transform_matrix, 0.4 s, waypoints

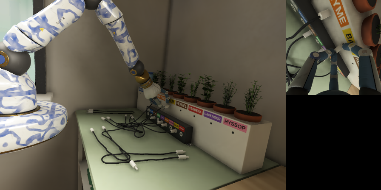R 681 27 126, 67 5 -74, 43 -84 32, 19, tips 0 -6 147, 31 18 147, -8 7 147. Base. Camera 214 -677 321, 44 88 -17, 90 -43 8
matrix: 0.608 0.427 0.670 0.681 0.533 -0.844 0.055 0.027 0.589 0.324 -0.741 0.126; gripper: 0.019; thumb: 0.000 -0.006 0.147; index: 0.031 0.018 0.147; middle: -0.008 0.007 0.147
base: 0.000 0.000 0.000

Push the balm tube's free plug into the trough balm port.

matrix: 0.457 0.334 0.824 0.683 0.513 -0.856 0.063 0.027 0.727 0.394 -0.563 0.131; gripper: 0.004; thumb: 0.000 0.001 0.144; middle: -0.002 0.001 0.143
